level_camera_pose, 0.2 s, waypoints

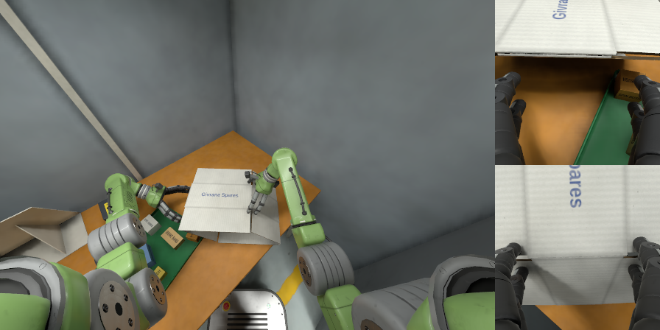R 24 627 383, -39 92 2, 4 0 100, 126, tips 15 -74 147, 18 72 147, -18 73 147, -18 -73 147. L -291 675 370, 84 55 -3, -4 0 -100, 126, tips 18 74 147, 18 -74 147, -18 -74 146, -18 74 147. Base. Head 0 48. Camera 774, 0 74 67, 100 0 0
R506657346461592502504500600126t500500500i500500500m500500500r500500500 L427669343584555497496500400126t500500500i500500500m500500500r500500500 B500500500 E500500

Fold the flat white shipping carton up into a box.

R508656345452588502504501600126t500502501i500498501r500499499 L429671344584554496495500400126r500500501
